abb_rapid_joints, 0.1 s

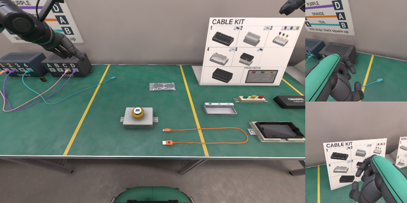R joints 129 74 -78 108 78 -90 78, 546 -327 321, 26 33 -91, 78 -62 0, 4, tips 17 33 106, 18 61 108, 7 44 74, -10 40 66, -21 39 60. L joints 87 66 -57 109 57 -79 87, 615 283 169, 27 -35 -90, -77 -63 1, 11, tips 17 -29 107, 17 -66 108, 6 -44 74, -10 -40 66, -22 -39 59. Torso joints 154. Base. Head 0 35. Camera 192 0 388, 65 0 -76, 0 -100 0
T_ROB_R: MoveAbsJ [129.3,73.9,-78.4,107.6,78.4,-89.6,78.2], vmax, fine, tool0;
T_ROB_R: g_MoveTo 4.3;
T_ROB_R: Set_thumb [17.5,33.1,106.5];
T_ROB_R: Set_index [18.0,61.2,107.7];
T_ROB_R: Set_middle [6.6,43.6,74.3];
T_ROB_R: Set_ring [-9.7,39.8,65.9];
T_ROB_R: Set_little [-21.0,38.7,60.0];
T_ROB_L: MoveAbsJ [87.2,66.1,-57.2,109.4,56.6,-78.8,87.3], vmax, fine, tool0;
T_ROB_L: g_MoveTo 11.2;
T_ROB_L: Set_thumb [17.3,-28.7,106.8];
T_ROB_L: Set_index [17.3,-66.1,108.2];
T_ROB_L: Set_middle [6.4,-43.6,74.2];
T_ROB_L: Set_ring [-10.0,-40.3,66.1];
T_ROB_L: Set_little [-21.5,-38.9,59.3];
Set_torso [154.1];
Set_base [0.0,0.0,0.0];
Set_head [0.0,35.4];

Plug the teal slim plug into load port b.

T_ROB_R: MoveAbsJ [129.2,73.9,-78.5,107.6,78.4,-89.4,78.2], vmax, fine, tool0;
T_ROB_R: g_MoveTo 4.5;
T_ROB_R: Set_thumb [17.4,32.2,106.8];
T_ROB_R: Set_index [17.7,61.7,107.8];
T_ROB_R: Set_middle [6.5,43.7,74.5];
T_ROB_R: Set_ring [-9.7,39.8,65.7];
T_ROB_R: Set_little [-21.2,39.1,59.6];
T_ROB_L: MoveAbsJ [83.7,62.4,-60.9,107.0,50.2,-74.4,91.1], vmax, fine, tool0;
T_ROB_L: g_MoveTo 11.3;
T_ROB_L: Set_thumb [17.3,-28.5,106.8];
T_ROB_L: Set_index [17.0,-66.1,108.1];
T_ROB_L: Set_middle [6.3,-43.7,73.8];
T_ROB_L: Set_ring [-10.0,-40.5,66.5];
T_ROB_L: Set_little [-21.0,-39.1,59.1];
Set_base [0.0,-0.2,0.0];
